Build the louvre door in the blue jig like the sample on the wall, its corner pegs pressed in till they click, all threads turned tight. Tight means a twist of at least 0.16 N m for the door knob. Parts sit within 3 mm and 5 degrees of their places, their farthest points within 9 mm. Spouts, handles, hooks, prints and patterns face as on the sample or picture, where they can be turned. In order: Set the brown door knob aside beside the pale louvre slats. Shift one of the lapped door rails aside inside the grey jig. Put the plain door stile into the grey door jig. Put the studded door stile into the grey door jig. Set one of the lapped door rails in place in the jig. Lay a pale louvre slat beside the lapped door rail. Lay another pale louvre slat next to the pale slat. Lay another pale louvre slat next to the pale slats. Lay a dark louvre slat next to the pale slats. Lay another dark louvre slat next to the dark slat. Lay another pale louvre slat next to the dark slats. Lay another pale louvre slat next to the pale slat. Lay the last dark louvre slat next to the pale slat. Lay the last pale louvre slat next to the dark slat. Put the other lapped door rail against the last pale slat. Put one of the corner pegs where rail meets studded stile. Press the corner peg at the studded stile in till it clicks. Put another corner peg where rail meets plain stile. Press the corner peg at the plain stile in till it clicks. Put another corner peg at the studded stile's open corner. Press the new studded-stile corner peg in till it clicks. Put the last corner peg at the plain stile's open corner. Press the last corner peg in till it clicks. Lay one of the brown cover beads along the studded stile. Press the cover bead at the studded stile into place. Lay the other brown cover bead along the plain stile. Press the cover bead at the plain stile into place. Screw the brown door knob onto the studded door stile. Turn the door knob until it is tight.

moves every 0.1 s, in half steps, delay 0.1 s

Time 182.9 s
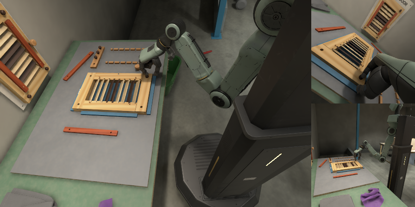C554 R477667420498600500401498511013t519533649i521578650m508552590r487549579e559663376

R507540496
R507544496
R507548496i499502501
hold
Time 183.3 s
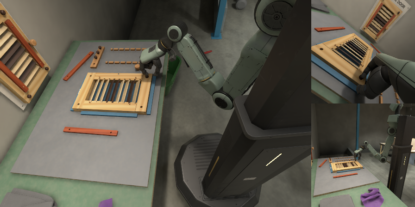C554 R477668420495600501401495511013t519533649i521578649m508552590r487549579e561663375

Ri499503502
hold
hold
R500524500
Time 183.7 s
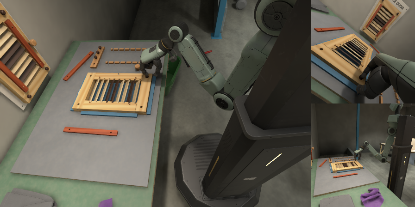C554 R477668420494600501401494511013t519533649i520579649m508552590r487549579e561663375

R494502505496500487500i499503503
R474476516499504490500
R455452527500508494500
R430456542500512497500i500499499
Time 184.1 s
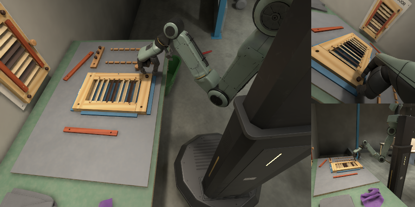C554 R472662423499600500401499514015t519533649i520582652m508552590r487549579e553662381

R409476552500516500500
R401492557501518501500i500498498
R399498558503518503500
R399498558503518503500
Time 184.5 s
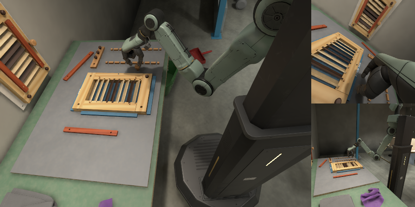C554 R451659435499600500404499526013t519533649i520579650m508552590r487549579e537655391

R399498558501518504500
R399500558503518506500
R399502558504518504500
R399500558504520504500
